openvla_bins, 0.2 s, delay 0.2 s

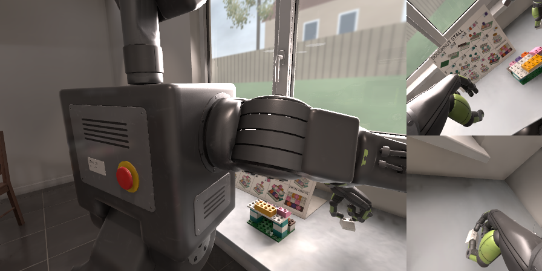R 431 255 627, -2 97 25, 94 10 -32, 11, tips 18 29 107, 18 64 108, 6 44 66, -10 42 59, -22 41 53. L 37 109 802, 3 97 22, -81 15 -56, 40, tips 15 -19 125, 24 -74 126, 6 -74 125, -10 -40 66, -21 -39 59. Base. Camera 1234, -3 -97 -22

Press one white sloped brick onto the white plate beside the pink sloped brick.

120 125 129 128 98 122 0 128 128 128 128 128 128 128 128 128 128 128 128 128 128 128 128 128 128 128 128 128 107 128 128 128 128 128 128 128 128 128 128 128 128 128 128 128 128 128 128
